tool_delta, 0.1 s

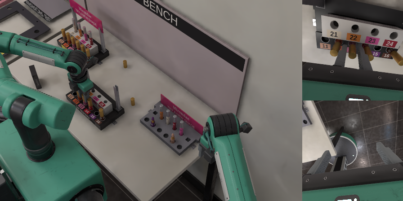R 167 1153 654, 0 100 0, 63 0 -78, 110. L -313 1359 1104, -1 100 0, 69 0 -73, 27. Camera 1434, -2 78 62, 100 3 0

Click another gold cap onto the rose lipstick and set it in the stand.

R500500500500500500500 L500500497
